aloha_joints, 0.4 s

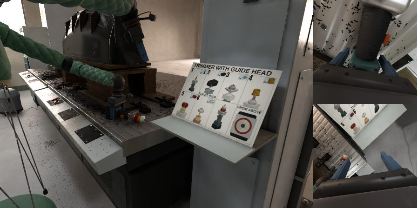R joints 72 94 -68 128 -106 85 69, 573 -581 403, 28 -19 -94, -56 -83 0, 90. L joints 62 5 -92 86 -117 88 13, 641 -227 33, -3 6 -100, -94 -34 0, 88. Torso joints 771. Base. Camera 43 -1217 461, 65 69 -30, 73 -69 0
[1.076, 0.087, -1.597, 1.504, -2.049, 1.534, 0.225, 0.80, 1.259, 1.637, -1.194, 2.229, -1.842, 1.483, 1.205, 0.82, 0.771, 0.000, 0.000, 0.000]

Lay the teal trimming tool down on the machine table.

[1.092, 0.089, -1.586, 1.523, -2.035, 1.553, 0.234, 0.80, 1.259, 1.637, -1.194, 2.228, -1.841, 1.484, 1.204, 0.82, 0.771, 0.000, 0.000, 0.000]
